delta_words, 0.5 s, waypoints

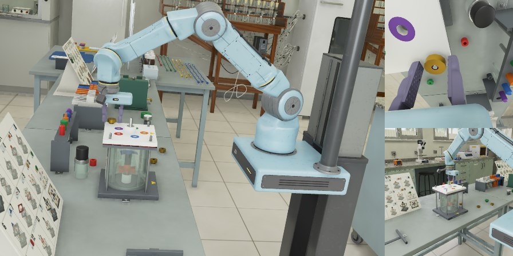R -229 438 1422, 0 100 0, -99 0 -17, 38. Base. Camera 1421, 4 29 96, 99 -12 0

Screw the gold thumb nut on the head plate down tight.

R right 12 down 1 near 14 ccw 65 B500500500
